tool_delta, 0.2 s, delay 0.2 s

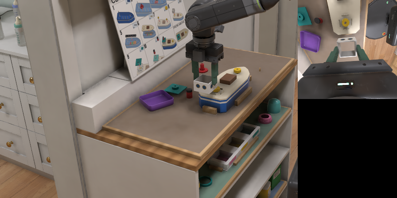R 126 703 1438, 0 100 1, 82 0 -57, 55. Base. Camera 857, -4 47 88, 100 8 0

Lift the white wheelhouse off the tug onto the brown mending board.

R472499585500499500490 B500500500
